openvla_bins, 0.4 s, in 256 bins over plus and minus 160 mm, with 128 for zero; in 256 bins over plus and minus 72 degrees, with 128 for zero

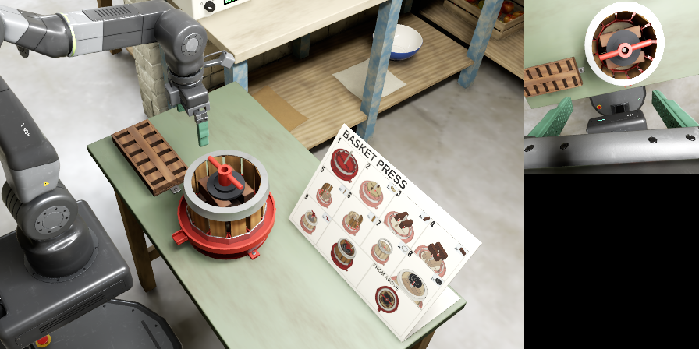R -150 -112 1241, 0 65 76, 46 67 -58, 109. Base. Camera 1210, 1 -66 -75

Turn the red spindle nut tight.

129 128 129 128 128 128 254 128 128 128
